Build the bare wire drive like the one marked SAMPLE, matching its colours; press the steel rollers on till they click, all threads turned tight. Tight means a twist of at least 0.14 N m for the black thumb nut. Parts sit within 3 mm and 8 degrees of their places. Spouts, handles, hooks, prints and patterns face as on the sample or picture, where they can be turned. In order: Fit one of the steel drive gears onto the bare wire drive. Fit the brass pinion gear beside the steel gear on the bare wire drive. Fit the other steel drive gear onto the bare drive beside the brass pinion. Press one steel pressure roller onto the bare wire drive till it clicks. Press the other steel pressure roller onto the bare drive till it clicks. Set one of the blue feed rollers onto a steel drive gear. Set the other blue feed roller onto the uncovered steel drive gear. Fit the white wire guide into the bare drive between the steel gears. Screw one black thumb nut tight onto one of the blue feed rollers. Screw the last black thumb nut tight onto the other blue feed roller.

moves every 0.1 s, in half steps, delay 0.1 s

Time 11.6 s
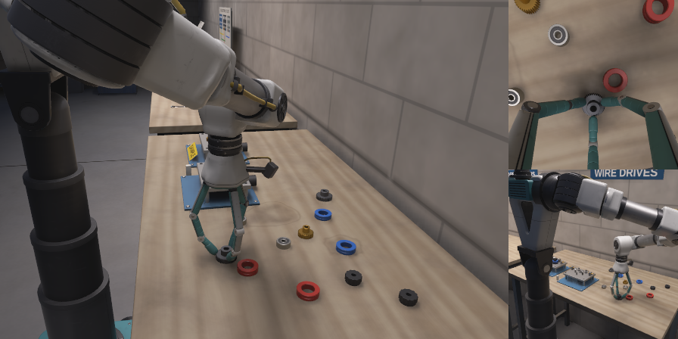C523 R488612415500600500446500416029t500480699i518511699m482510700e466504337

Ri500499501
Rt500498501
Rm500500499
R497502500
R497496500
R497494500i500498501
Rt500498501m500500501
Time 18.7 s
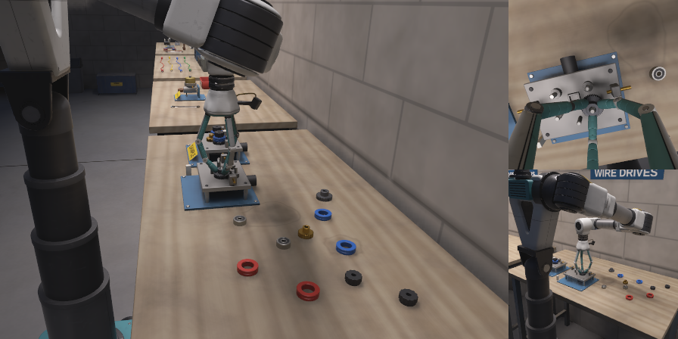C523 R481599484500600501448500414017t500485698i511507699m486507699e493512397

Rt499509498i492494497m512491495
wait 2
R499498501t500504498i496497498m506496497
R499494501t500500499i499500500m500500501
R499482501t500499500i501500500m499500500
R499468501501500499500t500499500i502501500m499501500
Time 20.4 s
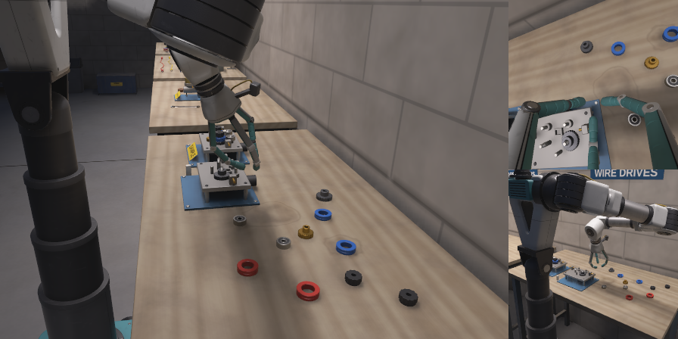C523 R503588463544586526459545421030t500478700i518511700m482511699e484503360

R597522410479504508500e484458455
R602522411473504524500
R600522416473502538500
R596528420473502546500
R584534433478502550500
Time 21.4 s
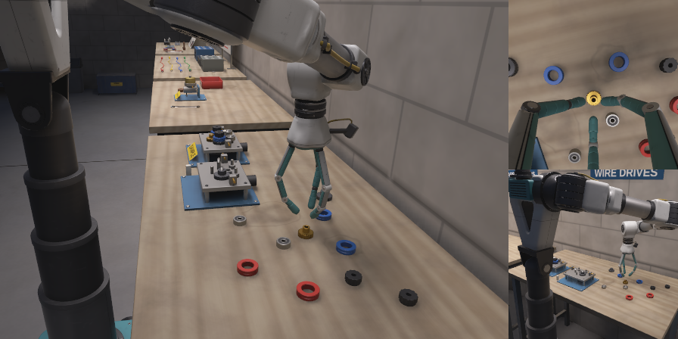C523 R529602437502600501448501414030t500478700i518511700m482511699e487498364

hold
hold
hold
hold
R499508501t500502499i497499499m501499500
R499520501t500506498i492495497m507496498
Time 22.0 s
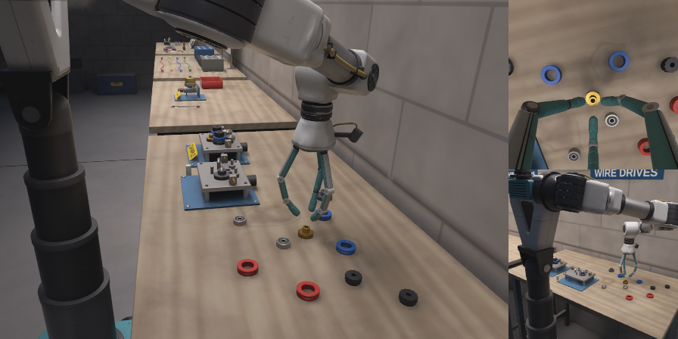C523 R529603437500600500448500414029t500479699i518511700m482511699e488499364

R499536501t500501500i498499500m501500500
R497546503t500504500i495497499m505497499
R497542503t500498501i504502501m498501501
R499534501i503502501
Ri504502501
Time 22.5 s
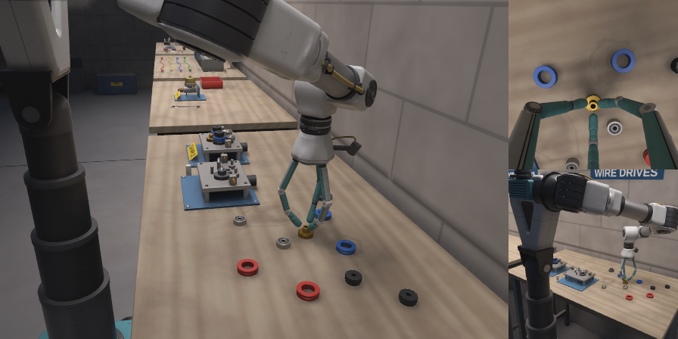C523 R529610437499600500448500414021t500482699i514508698m485508699e487502366

hold
hold
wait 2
Rt500504500i496498500m503498500
hold
Rt500504500i496498500
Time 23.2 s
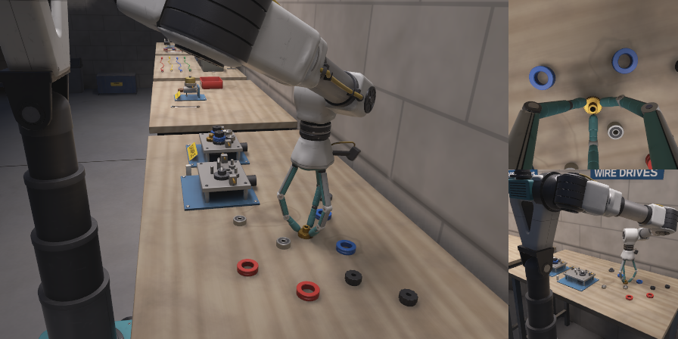C523 R530612437500600500448500414022t500483699i515509699m485509699e487504367

Rt500504500i496498500m503498500
Rt500504500i496498500m503498500
Rt500504500i496498500m503498500
Rt500501500i500499500m500500501
Rt500504498i495497497m505497498
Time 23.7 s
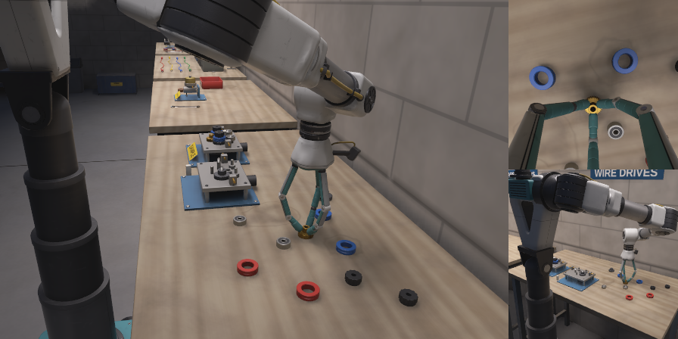C523 R530612437500600500448500414014t500487700i511506700m488507700e487504367

Rt500508497i489494496m511494496
Rt500511496i486492494m514492494
R497490503
R497476503500498500500
R492452509500494500500t500509497
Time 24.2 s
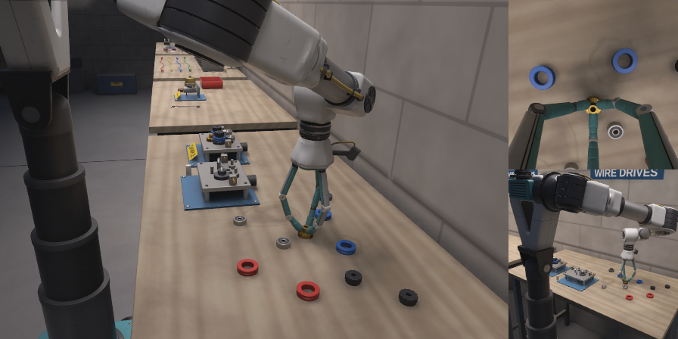C523 R529611437500600500448500414011t500488699i510506699m489506699e487503366

R479428519500486500500
R458416540500476500500
R433420563499468499500e515460511
R413432585499462499500
R400446596499458501500
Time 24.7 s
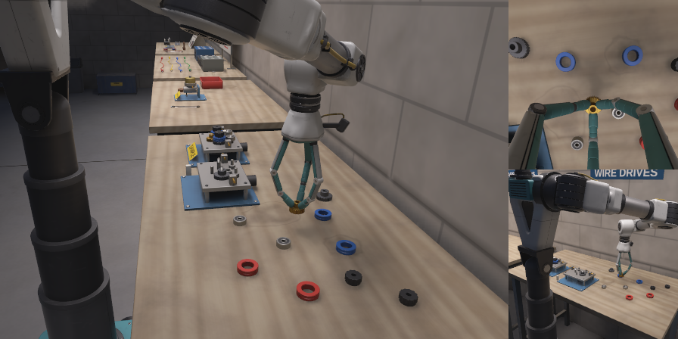C523 R521597445500600500463500407011t500488699i509506699m489506699e489496367

R395456601499456501500
R392460602499454501500
R391462603500452500500
R391462603500452500500
R392462604501452501500
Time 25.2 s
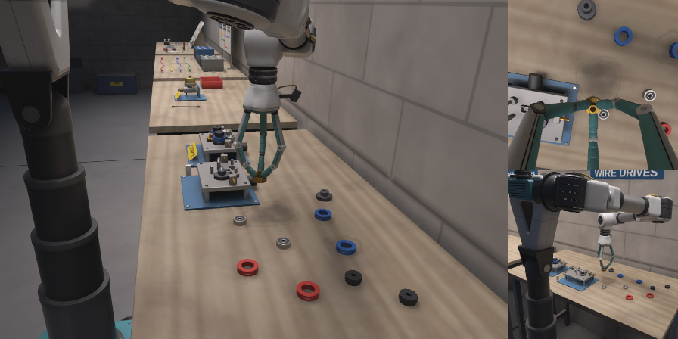C523 R502590463500600500490500400011t500488699i509506699m489506699e493494377

R392462604501454501500
R395470601501456501500e518492598
R395480599500462500500
R408500584500468500500
R429524565500476500500
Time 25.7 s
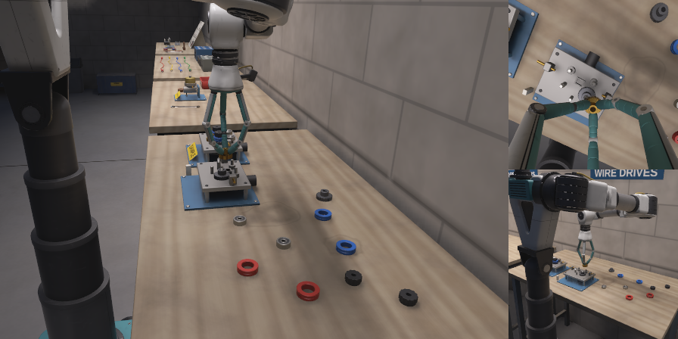C523 R480584485500600500522500403011t500488699i509506699m489506699e498493400

R453540541
R474544522501492501500
R489534509
R496520504
R497508503500500500500
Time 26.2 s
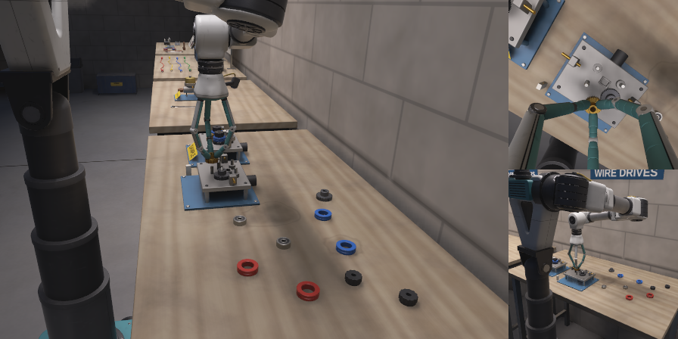C523 R474592490500600500529501404011t500488699i509506699m489506699e497498407

hold
hold
hold
R499500501
R499502501
R499506501
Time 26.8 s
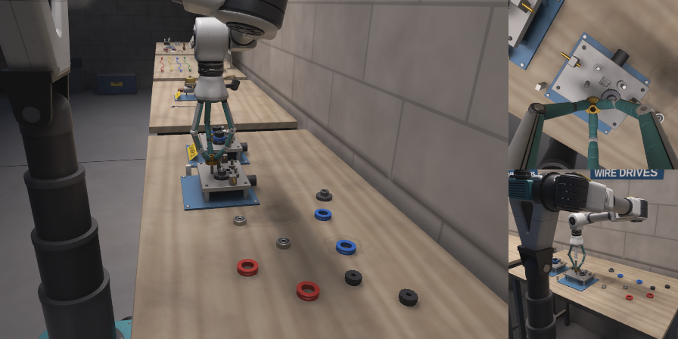C523 R474592490500600500529500404011t500488699i509506699m489506699e497498407

R499510501
R499512501
R499512501
R499512501
R497512503i488492495m514492494
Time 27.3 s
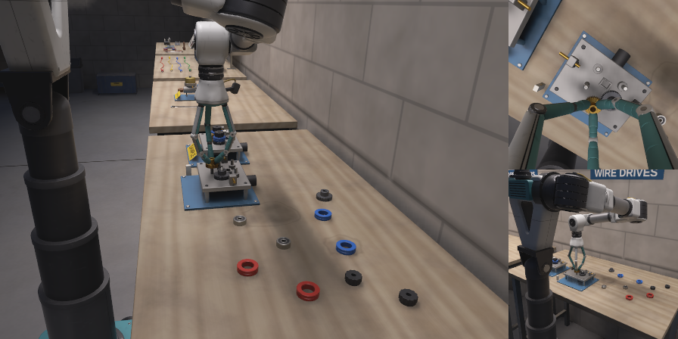C523 R475595490500600500529500404011t500488699i509506699m489506699e497500407

R497512503
R496512502
R497512500
R497512500
R499512501
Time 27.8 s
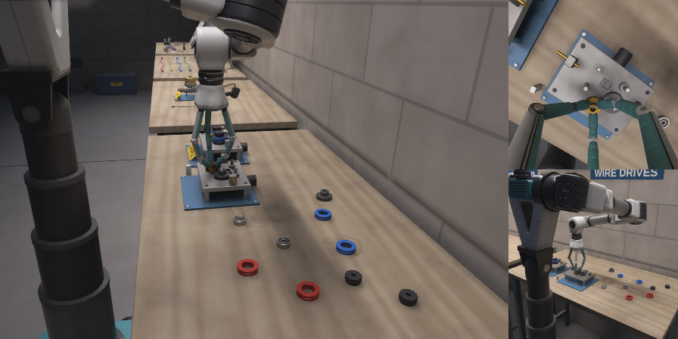C523 R474598490499600500529500404011t500488699i510505699m490506699e496501407

R499512501
R497510503
hold
hold
hold
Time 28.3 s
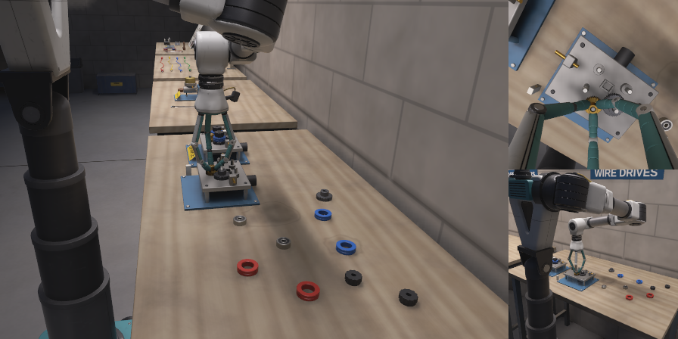C523 R474599490500600500529500404011t500488699i510505699m490506699e496503408

R499498501t500507498i491495497m510494496
R499494501t500502499i497498499m503498499
R499482501t500499500i501500500m499500500
R499466501503500497500t500499500i501501500m499501500
R501442499512500487500t500498500i502501500m499501500
R508426494525502476500t500498500m498501500
R535430489533504468500t500493500i506504500m494503500
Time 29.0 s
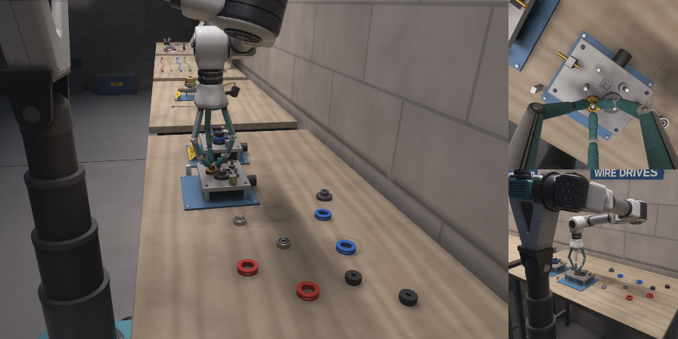C523 R475594491503600504529503404015t500486699i512507699m488507699e497498404

R564446484538506462500t500493500i507504500m494504500
R594474481538508459500m495503500
R614496480537508458500
R624512481530510459500e483508419
R631520483521510465500e484512438
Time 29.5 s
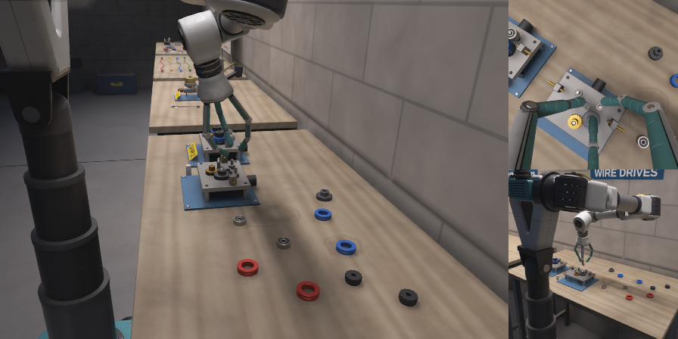C523 R493586489529592527527519406031t500478699i519511699m481511699e496495386

R634522485510512477500t500499500e490504464
R638524487500512492500
R643522491486512509500
R645520490477510525500
R647520495473510535500
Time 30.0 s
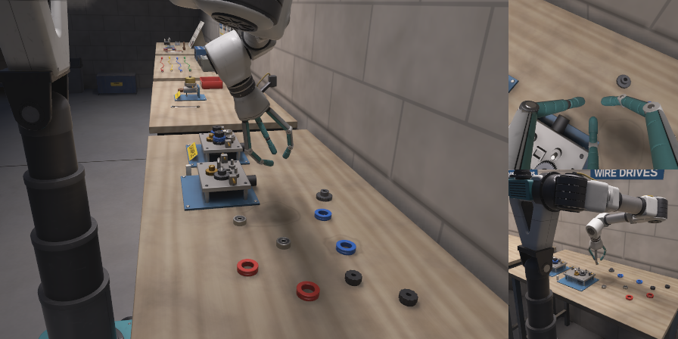C523 R521591485539588526522519404032t500477699i519511699m481511699e496494385

R641524495472508542500
R622532498472508545500
R598538501473506546500
R564538502479504540500
R537532501484502532500
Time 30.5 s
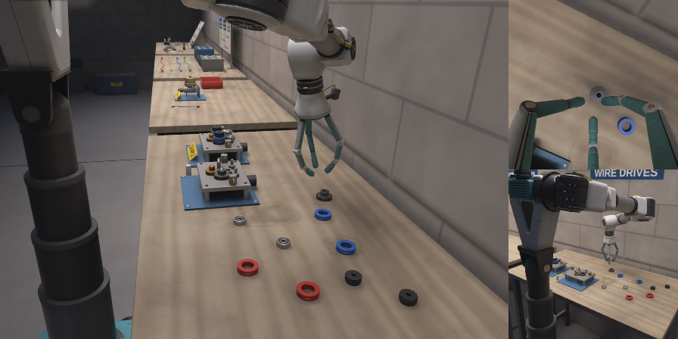C523 R545599483512599505513504401032t500477699i519511699m481511699e497499406

R514522499491502519500
R504510498496500510500
hold
hold
R499498501
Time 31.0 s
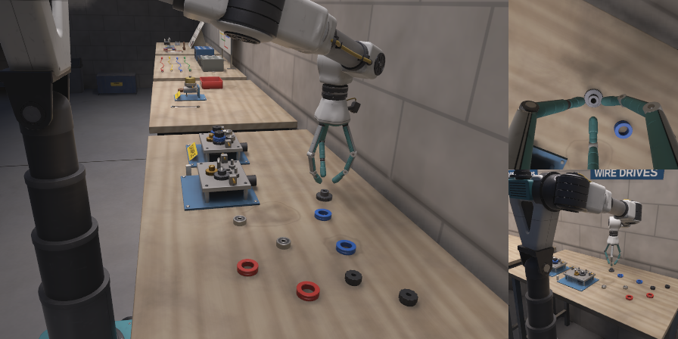C523 R547602482500600500512500401032t500477699i519511699m481511699e496502414

hold
hold
R499508501
R497520500
R496536502
R496544502
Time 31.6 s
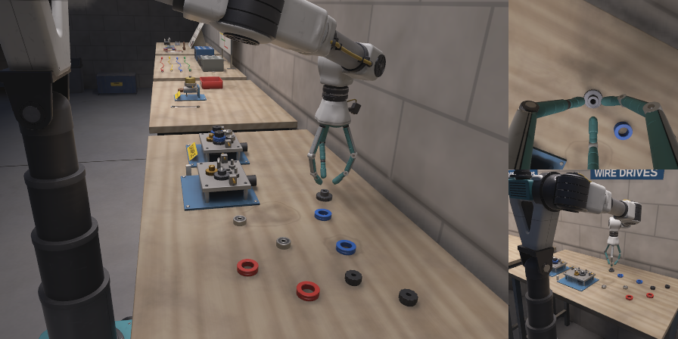C523 R547604482500600500512500401032t500477699i519511699m481511699e495504415

R496542502
R499532501
R497520500
hold
hold
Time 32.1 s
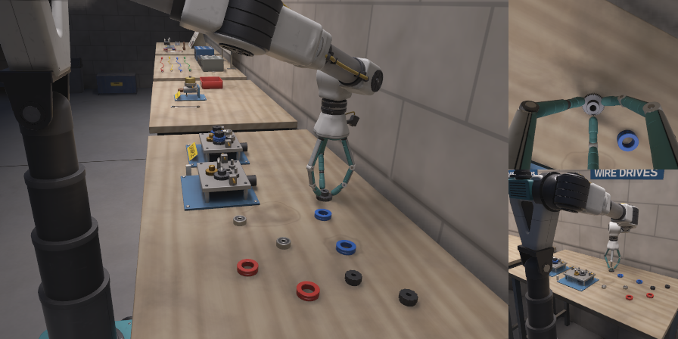C523 R547612482500600500512500401032t500477699i519511699m481511699e494507417

hold
hold
Rt500504500i496498500m504498500
hold
Ri496498500
Rt500504500i496498500m504498500
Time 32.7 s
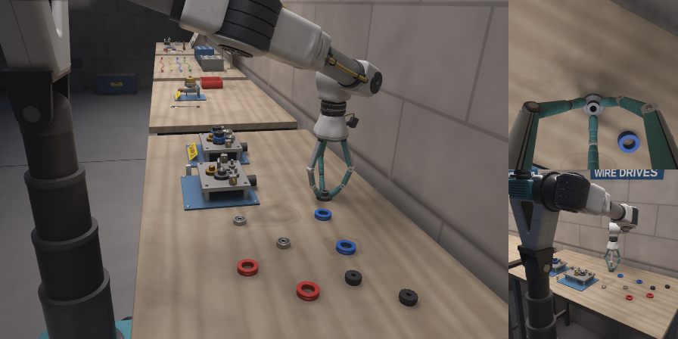C523 R547612482500600500512500401024t500481699i515509699m484509699e494507417

Ri496498500
Rt500504500i496498500m503498500
Rt500499500i499499500m501499500
Rt500504499i494496498m506496498
Rt500508497i489493495m511494495
Rt500511496i486492494m514492494
R499490501m513493495
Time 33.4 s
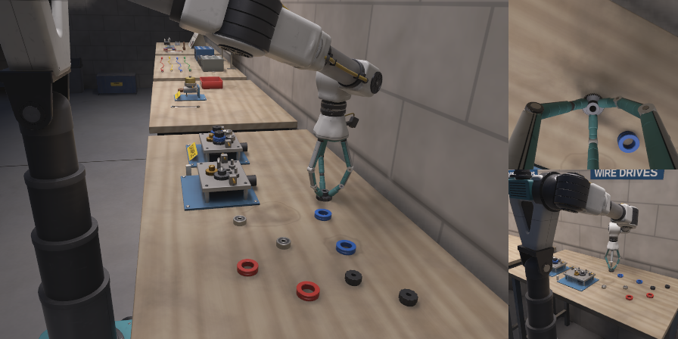C523 R547612482500600500512500401017t500484699i513507699m487507699e494507417

R499478501t500509497
R492456503
R479434505
R454420512500502500500
R426418518
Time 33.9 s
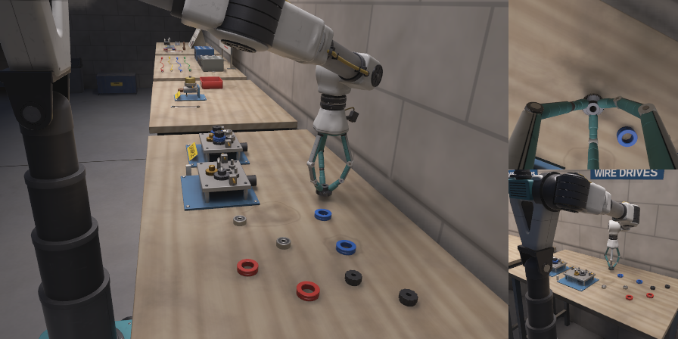C523 R546605483500600500512500401016t500485698i513507699m488507699e496502413

R396430524
R379442527499502501500
R369452529
R365458530499502501500
R364462532499502501500
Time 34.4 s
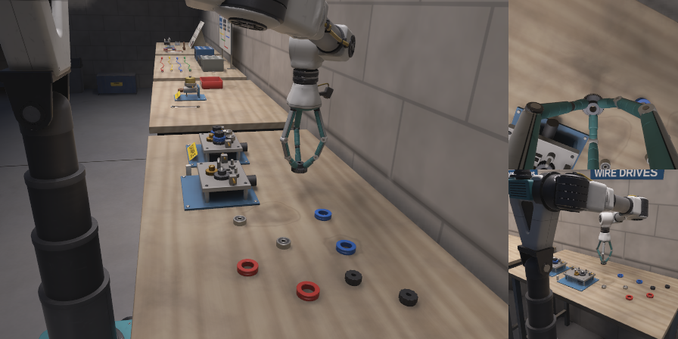C523 R525593488500600500511500401016t500485698i513507699m488507699e498495406

R365462533
R364464532499502501500
R364462532
R367468532500502500500e502480527
R371474530e501484531
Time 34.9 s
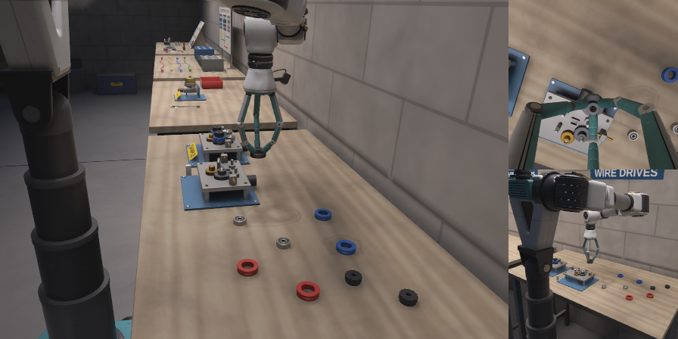C523 R498586494500600500510500400016t500485698i513507699m488507699e498491408

R385492527499502501500
R406512522
R434528515
R462532508
R482526505
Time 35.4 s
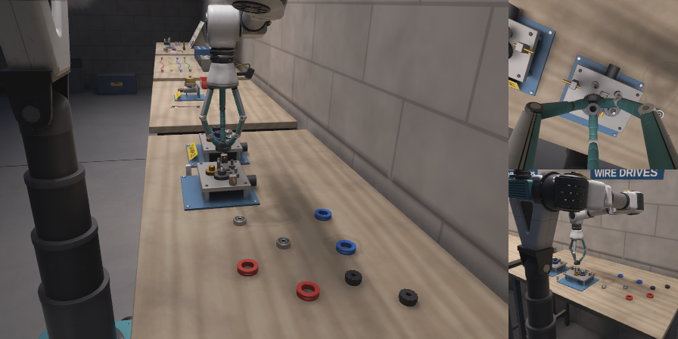C523 R480586498500600500509500400016t500485698i513507699m488507699e498491414

R492516503
hold
hold
hold
hold
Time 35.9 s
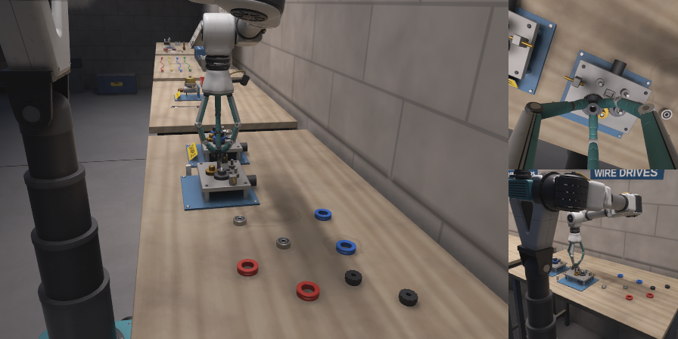C523 R478590498500600500509500400016t500485698i513507699m488507699e498494415

R499500501i486494495
R499502501
R499506501
R499508501
R499510501
R497512500
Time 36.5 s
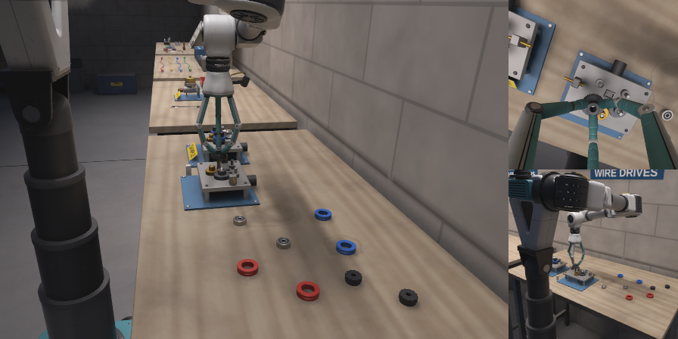C523 R478591499500600500509500400016t500485698i512508699m487507699e497495415

R497512500
R496512502
R497512503
R497512503
R499512501i487492495
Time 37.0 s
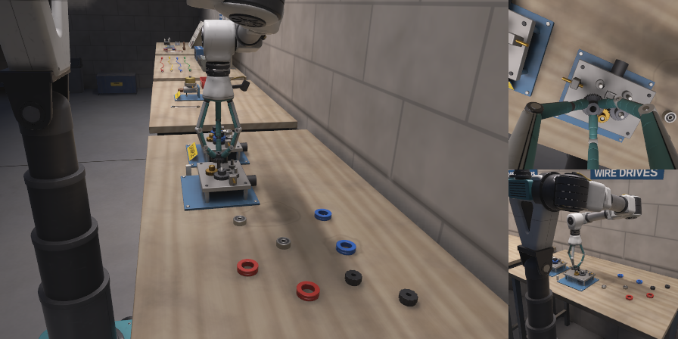C523 R478594499500600500509500400016t500485698i512508699m487507699e497496416

R499512501
R499512501
R499512501
R499512501
R497512500
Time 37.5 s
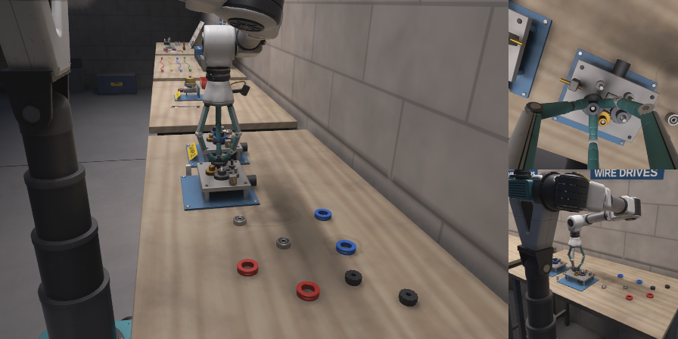C523 R478597498500600500509500400016t500485698i512507699m488507699e497498416

R497512500
R496512502
R497508503
hold
R499500501
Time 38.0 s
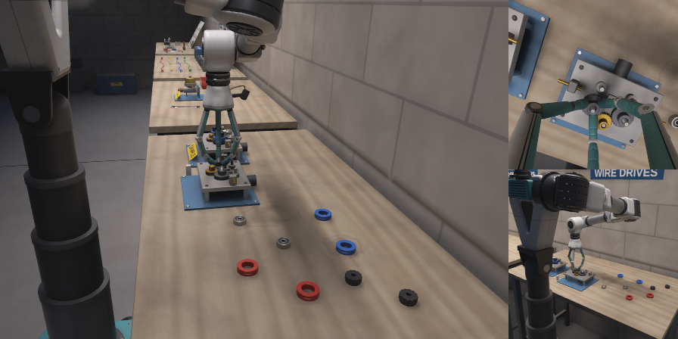C523 R478599499500600500509500400016t500485698i512507699m488507699e496499416

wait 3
Rt500506498i490495496m510495496
R499494501t500502499i497498499m503498499
R499484501t500499500i501500500m499500500
R497468500503500497500t500499500i501501500m499501500
R497446494514498488500t500498500i501501500m499501500
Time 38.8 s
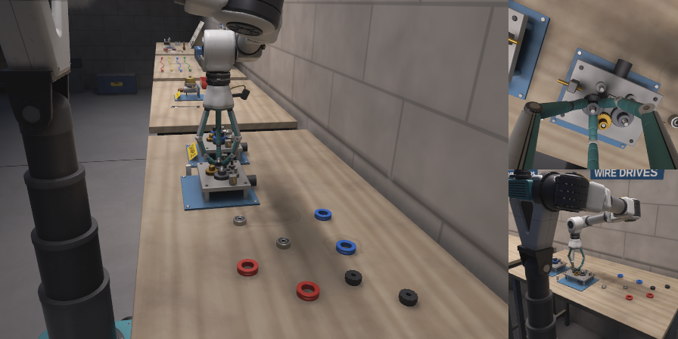C523 R478599498500600500509500400019t500484698i514508699m486508699e496499416

R497432483526494478500t500498500i502501500m498501500
R500432459534488466500t500495500i506503500m495503500
R507444433537482460500t500496501
R515468405531476455500t500497501m497502500
R521492386524474454500
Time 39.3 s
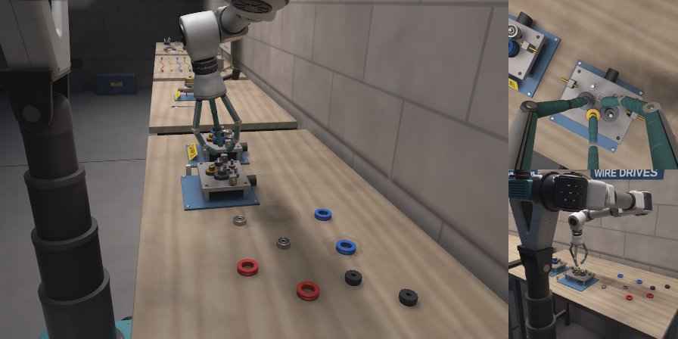C523 R481587490521596521519517403031t500478699i519511699m481511699e498489397

R524508377510470457500t500499500m499501500e480478369
R528518376496470466500e476474388
R532522380481470479500e480456410
R537528384469470495500e483440430
R539538391461470513500
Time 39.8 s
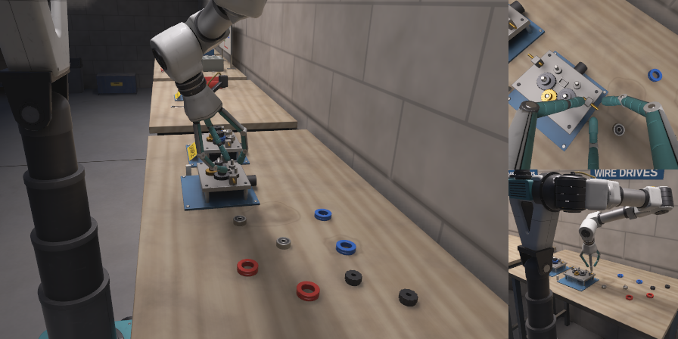C523 R488590466535590525542509410033t500477699i520511699m480512699e494483376

R539548402457472528500
R533558427460476540500
R528560452468482544500
R518552478476488540500
R511538491483492533500
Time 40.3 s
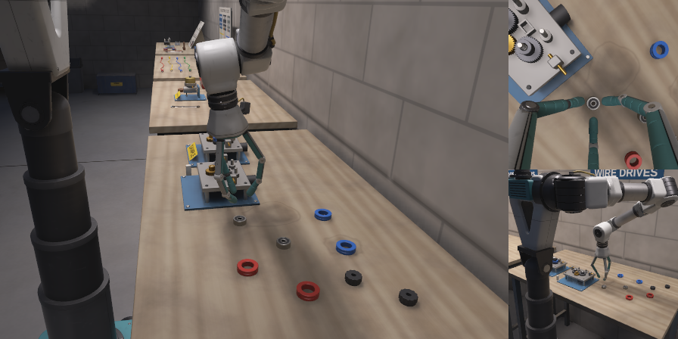C523 R493602450510599505555499417033t500477699i520511699m480512699e494477375

R503524500
R500510503495498512500
hold
hold
R497498500
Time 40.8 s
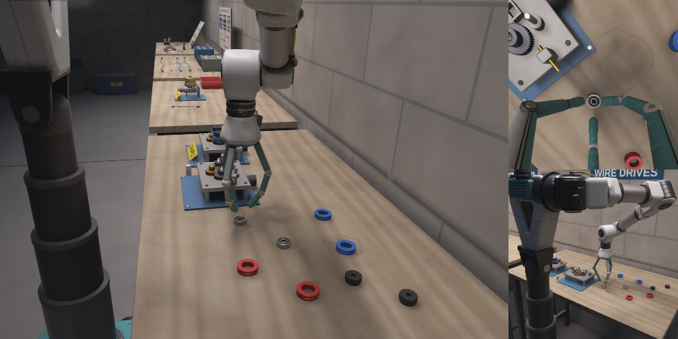C523 R493605449500600500557500418033t500477699i520511699m480512699e495480378

hold
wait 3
R499500499
hold
hold
hold
